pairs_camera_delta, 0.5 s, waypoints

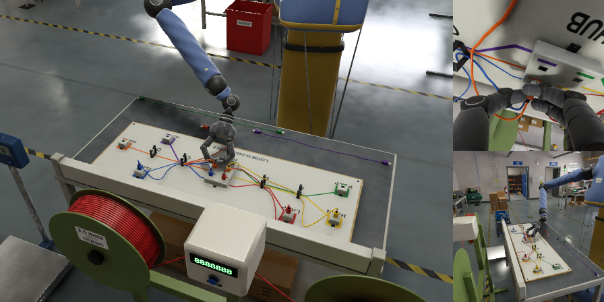R -48 51 1668, -25 97 -6, 97 25 -4, 0, tips 0 -14 161, 15 -1 157, -15 16 162. Base. Camera 1184, 0 -76 -64

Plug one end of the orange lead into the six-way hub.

position x=+3 y=+1 z=+4 rotation rx=-3.7 ry=-1.2 rz=+2.9 thumb thumb_x=+0 thumb_y=+17 thumb_z=-11 index index_x=+0 index_y=-5 index_z=-4 middle middle_x=+0 middle_y=-23 middle_z=-15 | base forward=+0 left=+0 turn_left=+0.0
